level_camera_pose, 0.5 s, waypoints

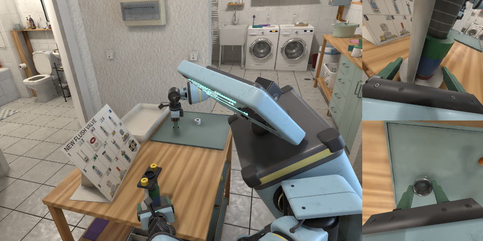R -67 697 1235, -1 100 -1, 0 1 100, 46. L -146 711 672, -24 30 92, 97 -1 25, 99. Base. Camera 1553, -3 47 88, 100 6 0
R483674559499600499500501600046 L464678418476530592597499525099 B500500500

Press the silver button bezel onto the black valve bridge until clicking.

R481657545499600500488500599035 L464679418476531592597499525088
